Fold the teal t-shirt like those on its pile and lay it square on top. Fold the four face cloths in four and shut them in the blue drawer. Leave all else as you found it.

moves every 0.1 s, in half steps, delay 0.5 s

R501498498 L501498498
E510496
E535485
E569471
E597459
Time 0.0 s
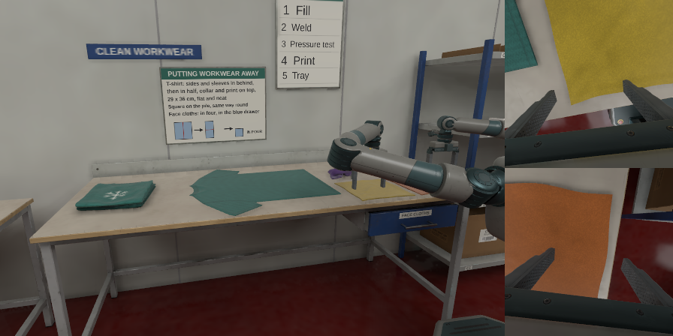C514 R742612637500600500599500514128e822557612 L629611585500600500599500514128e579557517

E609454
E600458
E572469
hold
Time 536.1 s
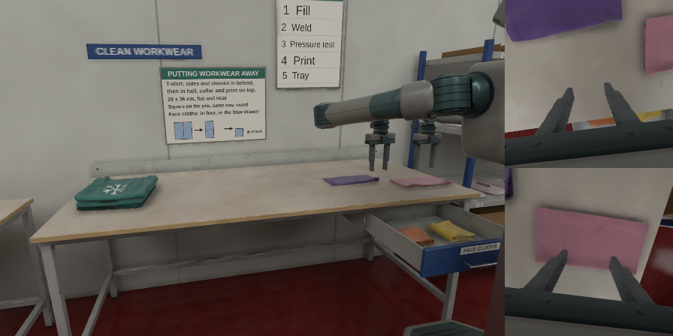C514 R715601631500600500598500521080e796537604 L645596611501600499598499520059e574525564

L461516596
L464518590e546500533
L470518580
L476514564
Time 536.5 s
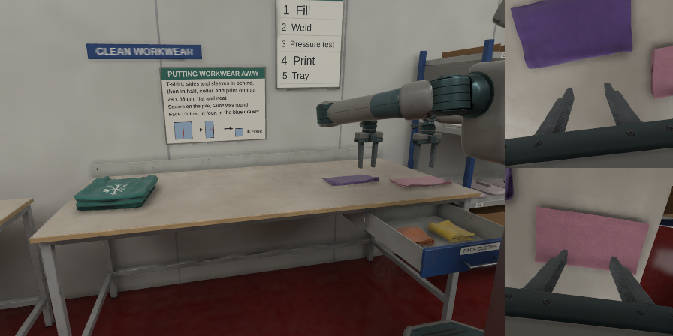C514 R715601631500600500598499520080e796537604 L638597627500600499598500520061e578525567

L482510545
L490506527
hold
hold
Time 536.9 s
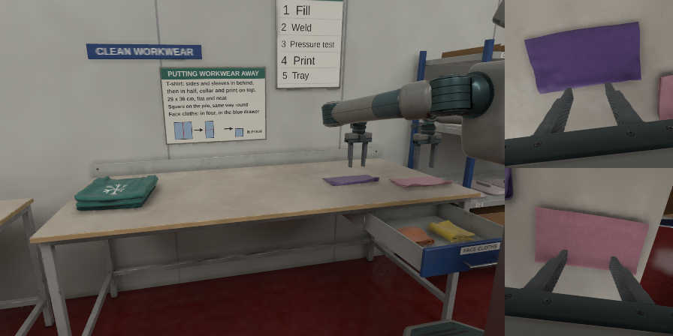C514 R715601631500600500598499521080e796537604 L631600643500600499598500520062e585525572

hold
hold
R500506500500500500497
R500514502
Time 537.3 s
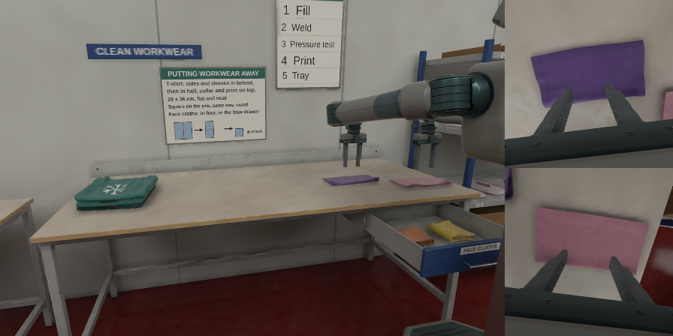C514 R715601631500600500598500521080e796537604 L629602649500600499598501520062e589526574

R499530506500500500496
R500544510
R500554510500500502496
R501558506
R500558502500502500496
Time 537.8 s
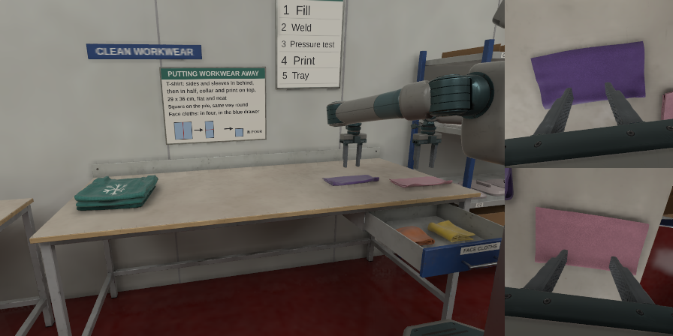C514 R715602631500600500598500520077e796538604 L629602649499600500598501520062e589526574

R500556500502500500500
R500546498
R500532498
R500516498
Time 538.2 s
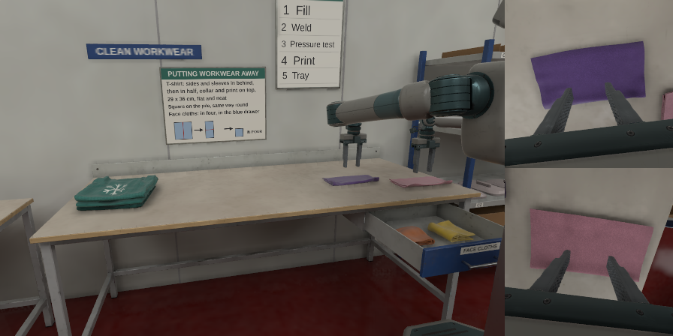C514 R715609633500600499598500520070e795542603 L629602649499600500598501520062e589526574

hold
R498500498500500500497
hold
hold
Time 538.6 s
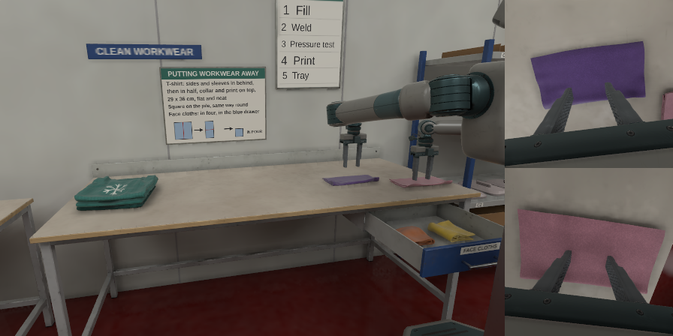C514 R715618633500600500598500520066e794546601 L629602649499600500598501520062e589526574

hold
hold
hold
R500500498
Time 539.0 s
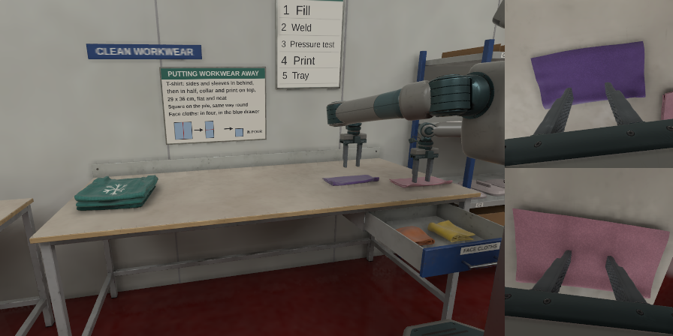C514 R715620633500600500598500520063e794547601 L629602649499600500598501520062e589526574

R500502498
hold
R500502498
R500504498
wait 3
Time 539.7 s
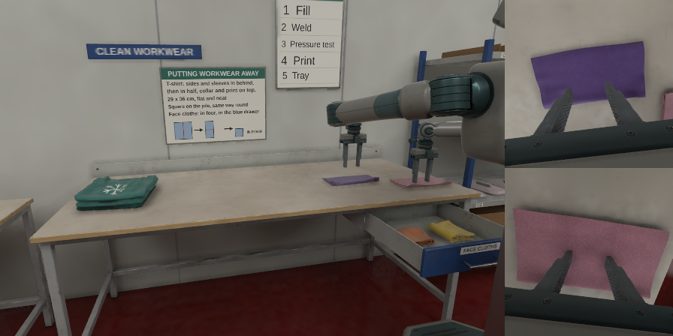C514 R715620633500600500598500520063e794547601 L629602649499600500598501520062e589526574

R500504498500500500494
hold
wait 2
R500504498500500500494
hold
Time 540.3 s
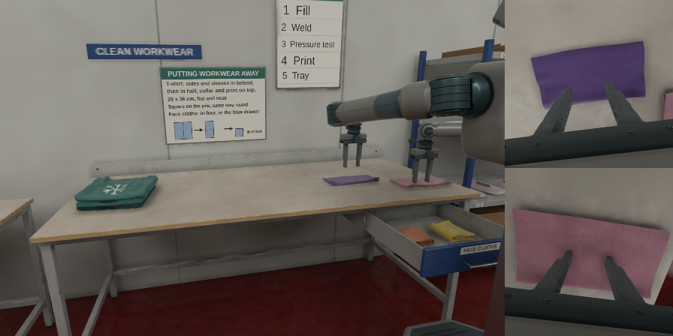C514 R715620633500600500598500520063e794547601 L629602649499600500598501520062e589526574

hold
hold
R500502498500500500494
hold
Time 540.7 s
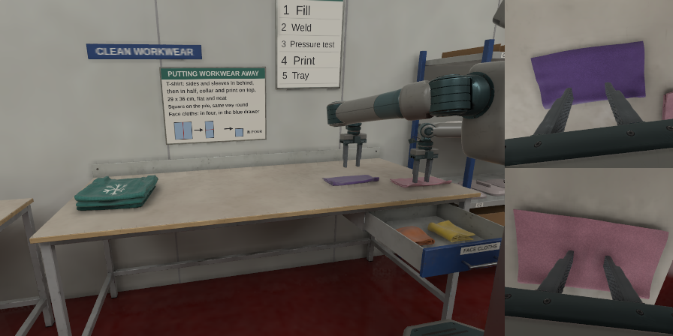C514 R715621633500600500598500520052e794547601 L629602649499600500598501520062e589526574

R500504498
hold
R500504498500500500494
hold
R500504498500500500497
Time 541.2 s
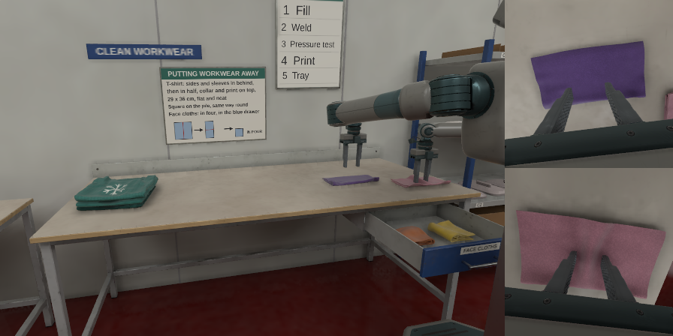C514 R715621633500600500598500520047e794547601 L629602649499600500598501520062e589526574

hold
R502504498500500500494
hold
hold
hold
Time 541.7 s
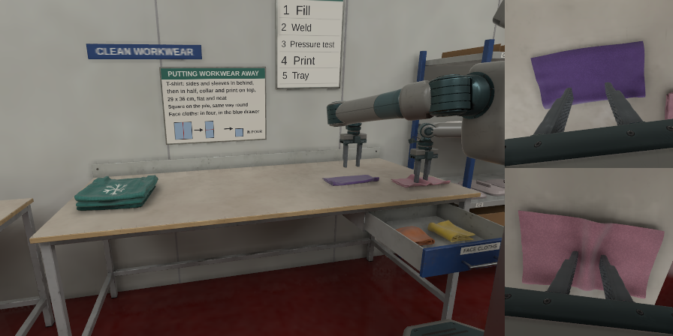C514 R715621633500600500598500520039e794547601 L629602649499600500598501520062e589526574

R500504498500500500494
hold
hold
hold
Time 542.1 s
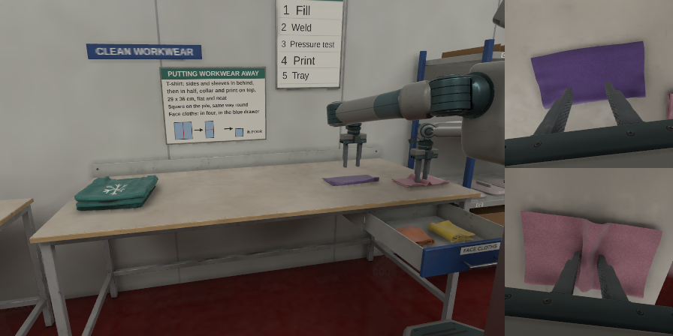C514 R715621633500600500598500520033e794547601 L629602649499600500598501520062e589526574

R503504497500500500494
hold
hold
hold
R500504498500500498494
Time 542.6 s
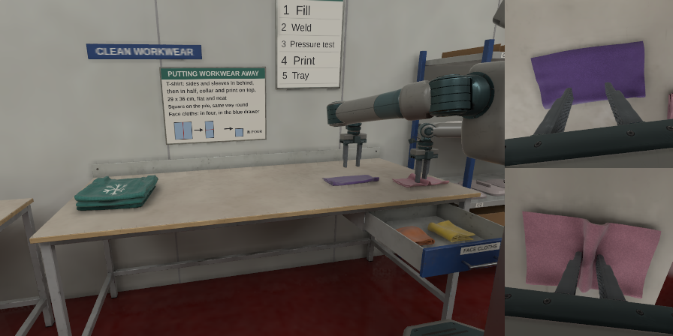C514 R715621633500600500598500520028e794547601 L629602649499600500598501520062e589526574

hold
hold
hold
R502504498500502500494
hold
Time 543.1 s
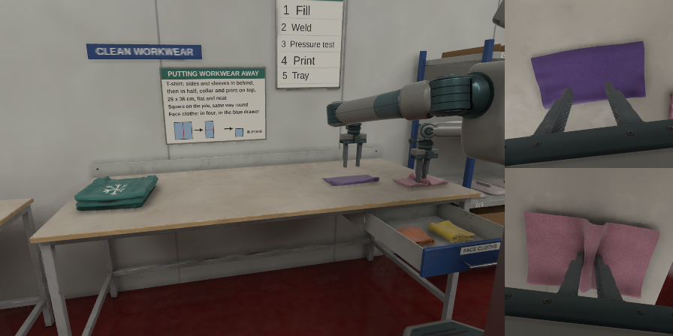C514 R715621633499600500598501520018e794547601 L629602649499600500598501520062e589526574

R503504497500500500495
hold
R500504498500500500496
hold
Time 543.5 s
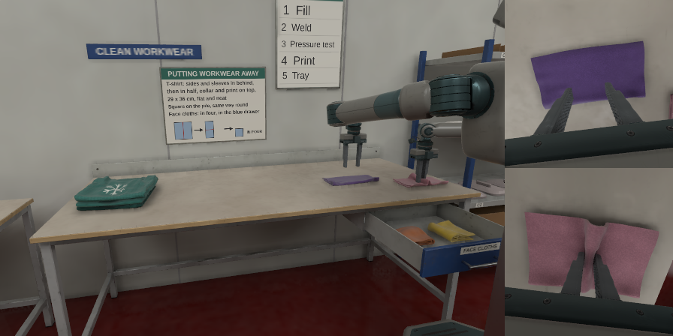C514 R715621633500600500598500520015e794547601 L629602649499600500598501520062e589526574

hold
R502504498500500500496
hold
hold
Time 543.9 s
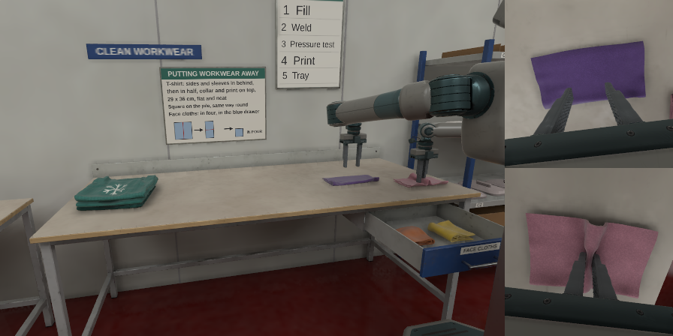C514 R715620633500600500598500520012e794547601 L629602649499600500598501520062e589526574

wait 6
R500492498
R502484498
R502468498500500498497
R503452497500500500497
R501436496
R501428496500500500497
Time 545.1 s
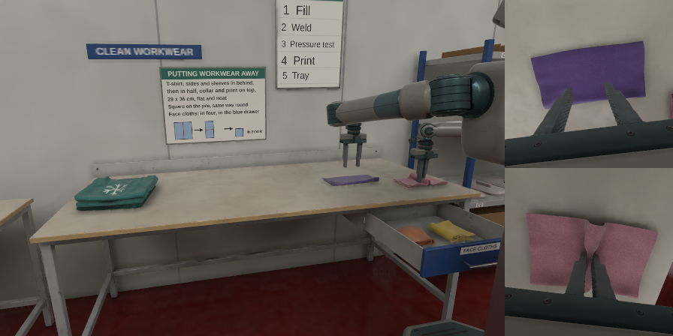C514 R715620633499600500598501520011e794547601 L629602649499600500598501520062e589526574

R500422498
R500420498
R500420498498500498500
R498420498
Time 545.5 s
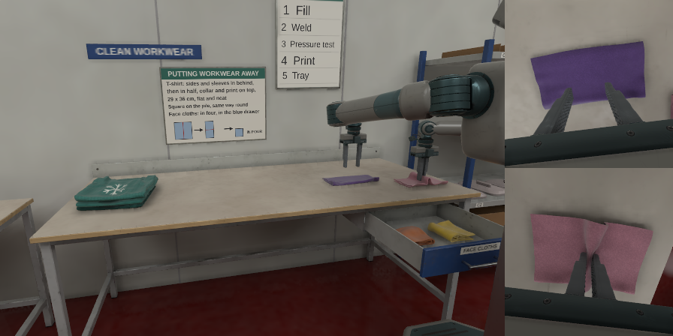C514 R715615633500600500598500520010e795544602 L629602649499600500598501520062e589526574

R500428498
R500434498e493462513
R500448498
R500460498
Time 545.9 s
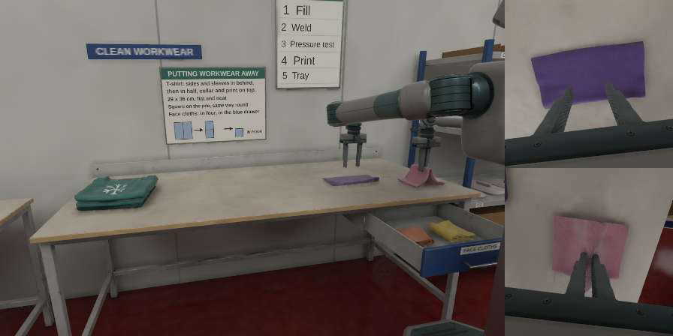C514 R715602633499600500598500520010e796538604 L629602649499600500598501520062e589526574

hold
R500488498
hold
hold
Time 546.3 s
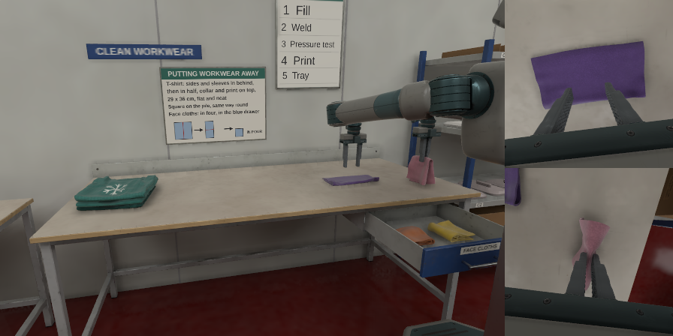C514 R715590633500600500598500520010e795532606 L629602649499600500598501520062e589526574

hold
hold
hold
hold
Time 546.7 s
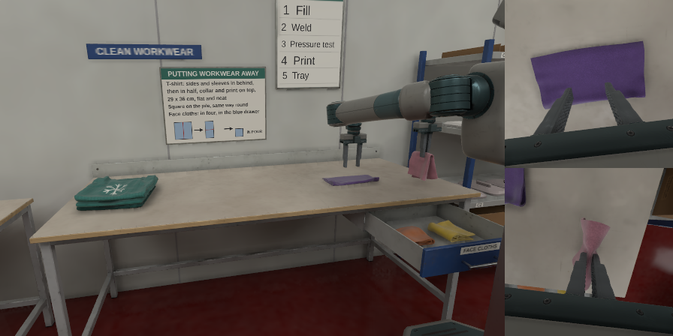C514 R715587633500600500598500520010e795531606 L629602649499600500598501520062e589526574

R501500496
hold
hold
hold
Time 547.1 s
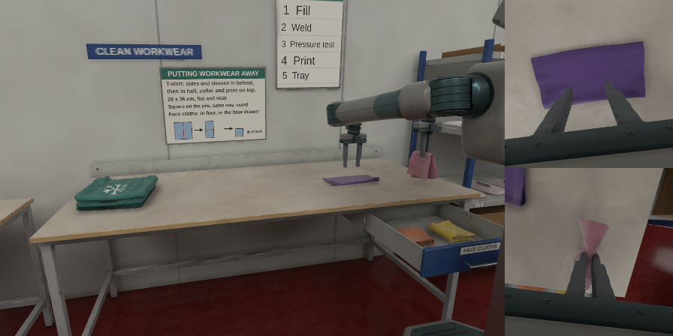C514 R716587633500600500598500520010e795530606 L629602649499600500598501520062e589526574

hold
hold
hold
R497496485
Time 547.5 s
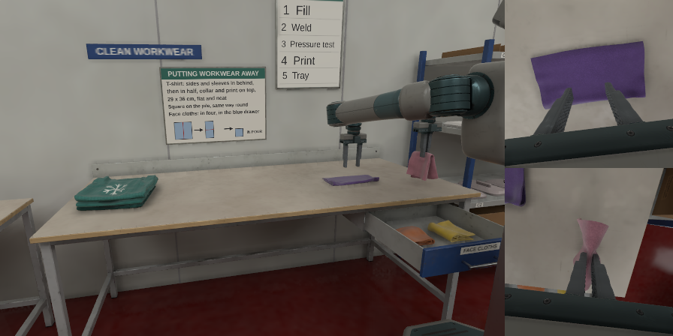C514 R716587633500600500598500520010e795531606 L629602649499600500598501520062e589526574

R492494472
R486494450500500502500
R480494432499498504500
R474494414499498506500
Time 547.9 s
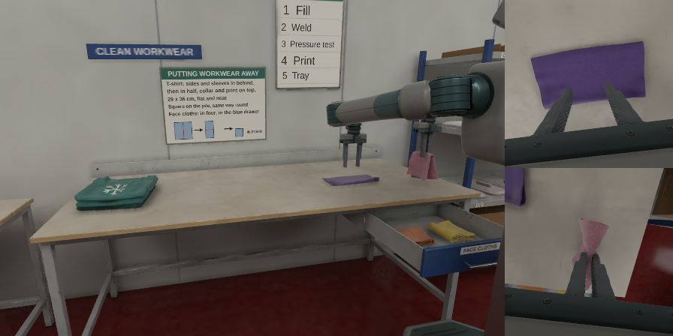C514 R716587633500600500598500520010e795531606 L629602649499600500598501520062e589526574

R470492403499500506500
R464492400499500506500
R461494399499500506500
R456496400499500506500
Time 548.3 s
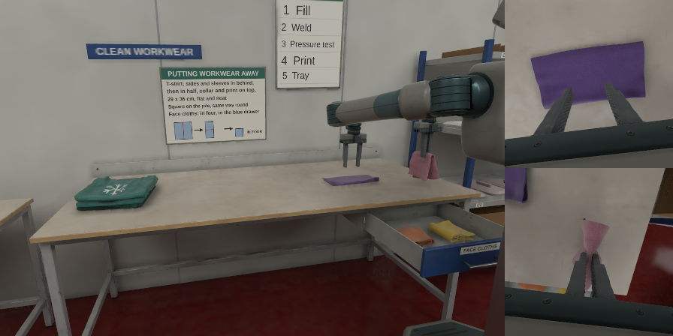C514 R714586628500600500598500520010e795532606 L629602649499600500598501520062e589526574

R456496400497500505500
R453496404496500507500
R451496405496500507500
R447498407497500512500
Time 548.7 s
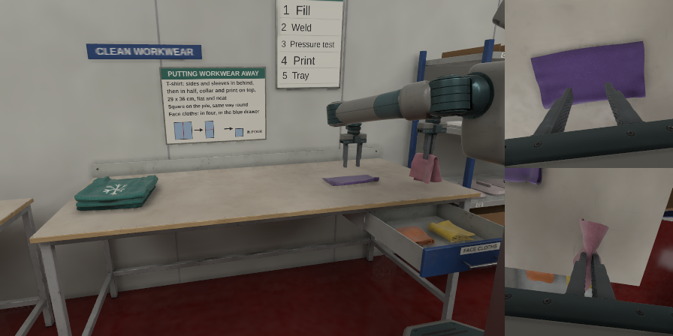C514 R709585612496600500598504520010e793534606 L629602649499600500598501520062e589526574

R445500406497498514500
R443504406496498518500
R440504407494500517500
R436506408494500517500
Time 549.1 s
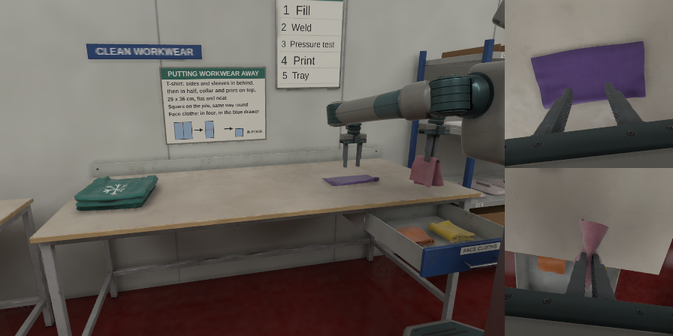C514 R701585596493600499598507520010e786538607 L629602649499600500598501520062e589526574

R433506412494500517500e440536493
R429508413496500520500
R428508419496500520500
R424508426496500520500
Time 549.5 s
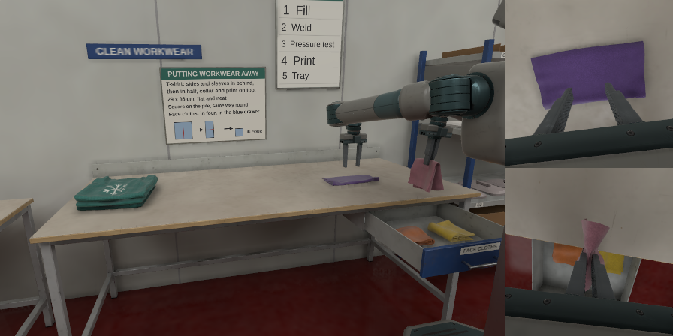C514 R691586581485599498597515521010e777544607 L629602649499600500598501520062e589526574

R420508434496500520500
R414508442495500521500
R409508447494500525500
R403508454494500529500
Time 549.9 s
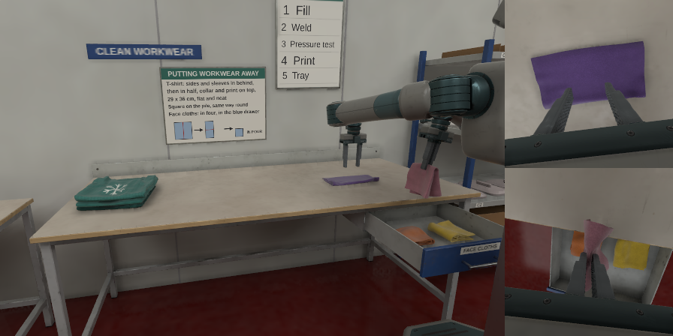C514 R679587566475597495595525520010e765550605 L629602649499600500598501520062e589526574

R399508457493500531500
R396510461493500531500
R396512461494500529500
R404514461494500529500e476554458
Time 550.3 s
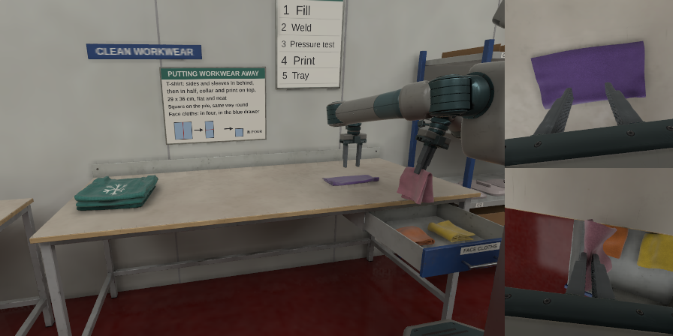C514 R665589556465593493591536519010e754558602 L629602649499600500598501520062e589526574

R413518459494500529500e485556456
R423530457496500528500e490558451
R430546454497500524500
R439564452498500520500
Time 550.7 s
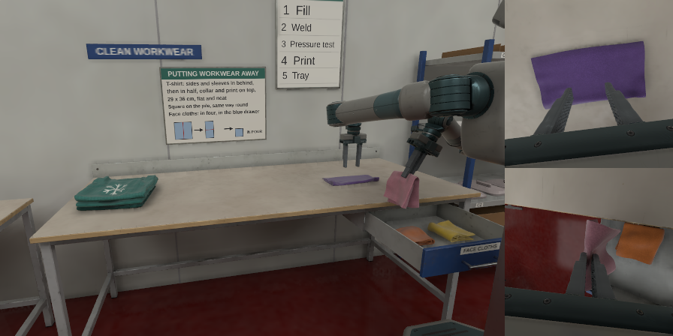C514 R647591549450586490584551517010e746567595 L629602649499600500598501520062e589526574

R446578447496500518500
R463584445497500516500
R482584441497500514500e527564434
R500580434e532560437
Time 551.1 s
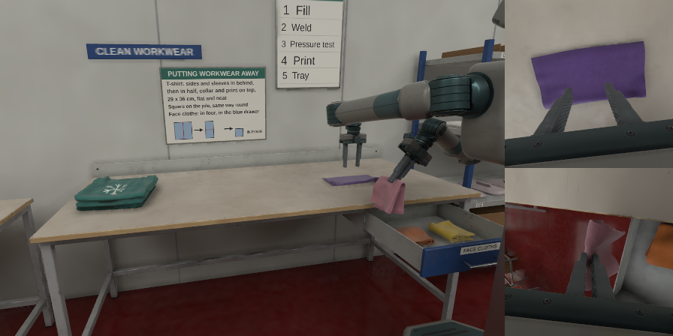C514 R632595542438577487575564516010e742577587 L629602649499600500598501520062e589526574

R513576429498500508500e532556435
R519572422e533554433
R525570422e533550432
R528562428e534542438
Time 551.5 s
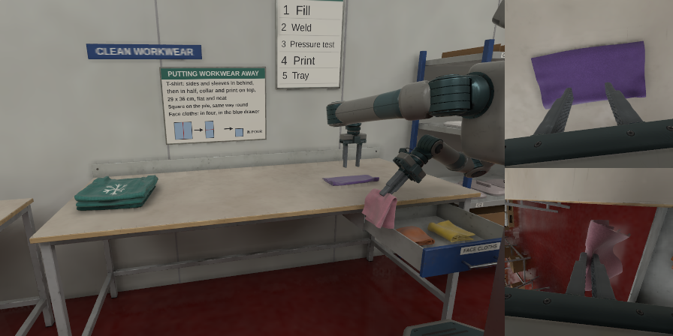C514 R623608534431571485569571514010e743588575 L629602649500600500598500520062e589526575

R530556439502500502500e536534448
R528544455
R525534469
R516518481
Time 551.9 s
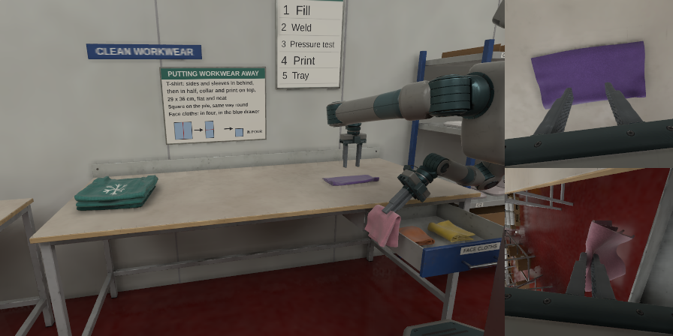C514 R624621522428568485566574514010e748598564 L629602649500600500598501520062e589526575

hold
hold
hold
hold
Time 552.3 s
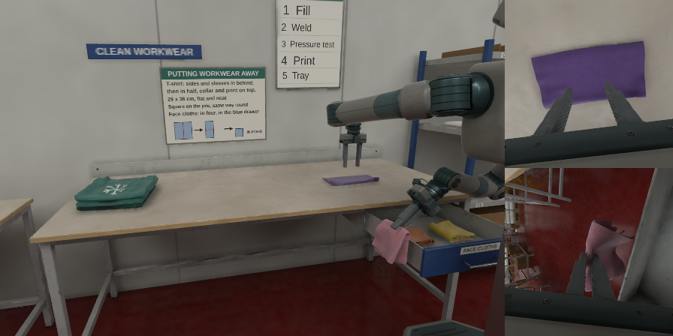C514 R629630512428567485566574514010e753603556 L629602649500600500598501520062e590526575

hold
R502498500
R502498500500500502500
hold
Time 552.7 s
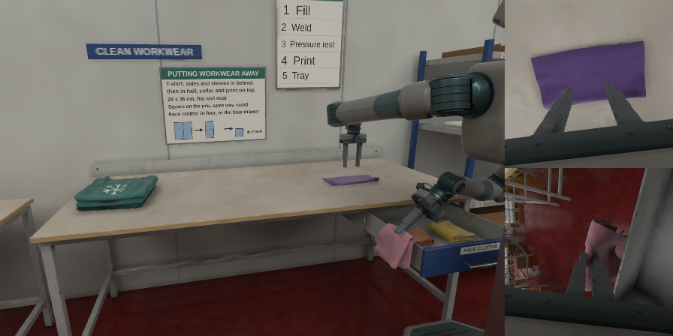C514 R630632510428567485566574514010e754603555 L629602649500600500598501520062e590526575

hold
R502498498
hold
hold
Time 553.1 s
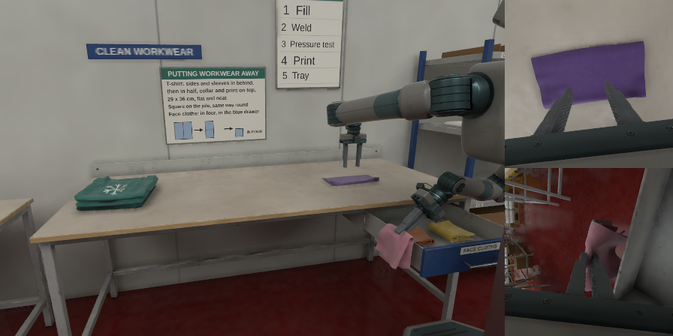C514 R630632511428567485566574514010e754603555 L629602649500600500598501520062e590526575

hold
R508498500
R516498499
R529500500
R537500500
R545502500
R551506501e551496509
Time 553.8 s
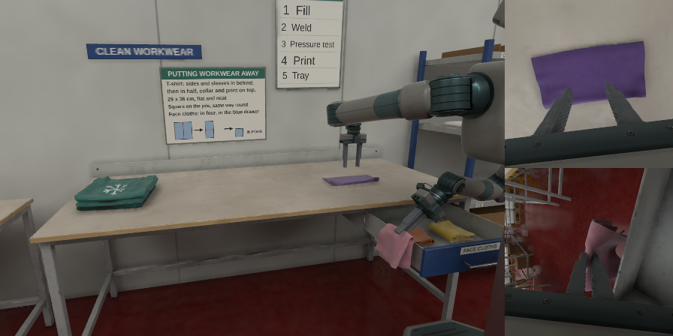C514 R630632511427567485566574514010e755603555 L629602649500600500598501520062e590526575

R555508502e555494510
R556510504e557492510
R554512508498500500500
R553514510
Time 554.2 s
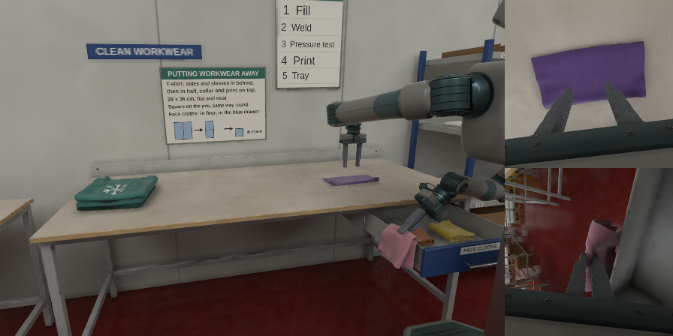C514 R635632511427567485566574514010e761604555 L629602649500600500598501520062e590526575

R553518511500500498500
R553522511
R549526511501500496500
R545530508e545486508
